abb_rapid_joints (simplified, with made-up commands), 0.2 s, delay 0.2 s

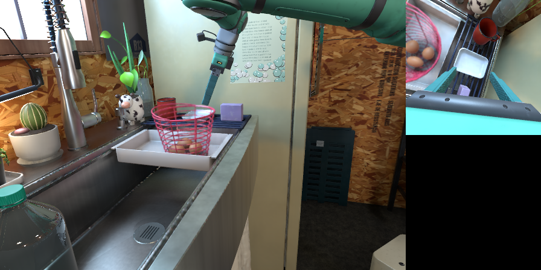R joints 26 102 91 110 104 75 -106, 225 -632 1060, 16 -41 -90, -58 -78 25, 103. Camera 681 205 1222, -43 -85 -32, -88 47 -6
MoveAbsJ [25.5,102.5,91.2,110.4,103.7,74.8,-106.0], v10, fine, tool0;
g_MoveTo 102.8;

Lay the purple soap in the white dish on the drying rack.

MoveAbsJ [20.6,101.4,90.3,115.9,106.2,68.2,-91.5], v150, fine, tool0;
